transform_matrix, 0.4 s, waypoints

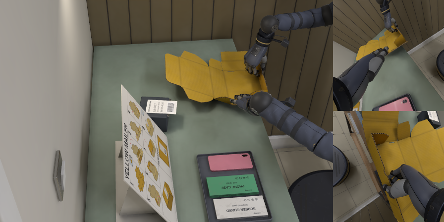R 464 -199 841, -22 -29 -93, 63 69 -36, 0, tips 21 41 122, 22 57 125, 5 47 120, -12 52 122, -28 55 109. L 480 203 918, 3 -10 -99, -32 94 -10, 29, tips 55 -104 74, 27 -144 97, 4 -153 102, -17 -145 97, -39 -121 88. Base. Camera 502 1451 2017, 17 -74 -65, -98 -21 -1
right matrix: -0.747 0.629 -0.216 0.464 0.664 0.690 -0.289 -0.199 -0.033 -0.359 -0.933 0.841; gripper: 0.000; thumb: 0.021 0.041 0.122; index: 0.022 0.057 0.125; middle: 0.005 0.047 0.120; ring: -0.012 0.052 0.122; little: -0.028 0.055 0.109
left matrix: -0.948 -0.317 0.029 0.480 -0.318 0.943 -0.098 0.203 0.004 -0.102 -0.995 0.918; gripper: 0.029; thumb: 0.055 -0.104 0.074; index: 0.027 -0.144 0.097; middle: 0.004 -0.153 0.102; ring: -0.017 -0.145 0.097; little: -0.039 -0.121 0.088
base: 0.000 0.000 0.000

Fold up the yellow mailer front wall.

right matrix: -0.752 0.618 -0.227 0.464 0.658 0.696 -0.287 -0.198 -0.020 -0.365 -0.931 0.836; thumb: 0.010 0.067 0.107; index: 0.020 0.043 0.118; middle: 0.004 0.045 0.119; little: -0.028 0.054 0.109
left matrix: -0.947 -0.320 0.030 0.480 -0.321 0.942 -0.095 0.203 0.002 -0.099 -0.995 0.918; thumb: 0.058 -0.102 0.075; index: 0.026 -0.142 0.099; ring: -0.017 -0.144 0.097; little: -0.040 -0.122 0.086
